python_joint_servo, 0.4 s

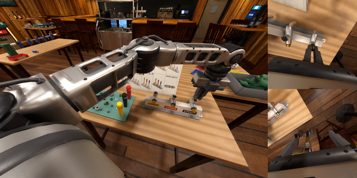R joints 118 61 -89 107 112 -110 50, 377 -281 311, 0 0 -100, 0 -100 0, 110. L joints 94 -5 -96 48 98 -88 74, 534 -42 138, 0 0 -100, 36 -93 0, 10. Torso joints 462. Base. Head 34 42. Camera 109 47 462, 61 42 -67, 57 -82 0
right.servo_j([2.063, 1.072, -1.547, 1.872, 1.949, -1.928, 0.872])
right.gripper.move(0.110)
left.servo_j([1.646, -0.090, -1.684, 0.841, 1.706, -1.529, 1.293])
left.gripper.move(0.010)
torso.move(0.462)
base.move(0.000, 0.000, 0.000)
head.move(0.602, 0.735)

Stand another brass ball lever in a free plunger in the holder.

left.servo_j([1.651, -0.090, -1.677, 0.837, 1.709, -1.538, 1.290])
left.gripper.move(0.020)
head.move(0.600, 0.733)
